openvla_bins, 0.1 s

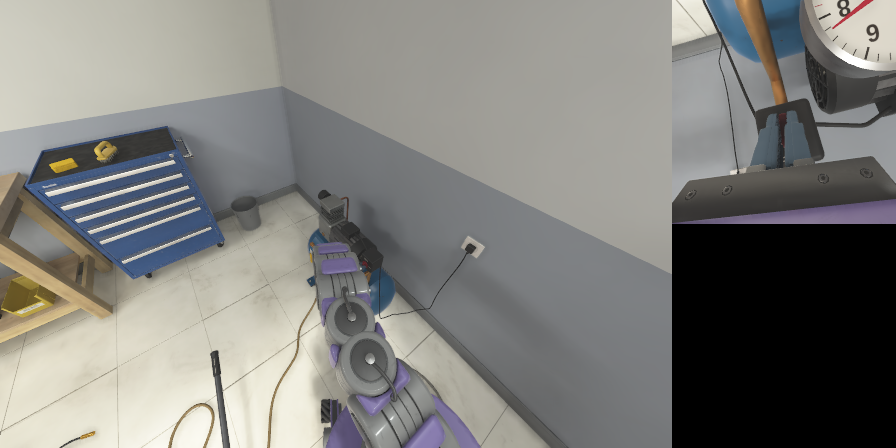R 123 207 1085, 58 12 80, -58 -63 52, 10. Base. Camera 1607, 0 -71 -70

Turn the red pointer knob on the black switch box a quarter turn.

128 128 128 140 122 134 0 128 128 128
